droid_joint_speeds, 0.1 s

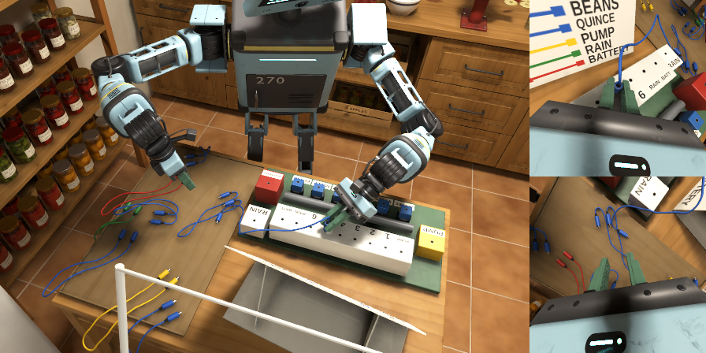R joints 118 53 -85 88 -69 88 -84, 536 -277 169, -7 36 -93, 87 47 12, 31. L joints 83 32 -50 85 -98 62 -27, 637 96 115, 33 -69 -64, -90 -44 1, 13. Torso joints 419. Base. Camera 1311 -75 1023, -68 0 -73, 0 100 1

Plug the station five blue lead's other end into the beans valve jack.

[-0.04, -0.29, -0.04, -0.17, -0.22, 0.09, -0.54, 0.72, 0.00, 0.00, 0.00, 0.00, 0.00, 0.00, 0.00, 1.00, 0.000, 0.000, 0.000, 0.00]
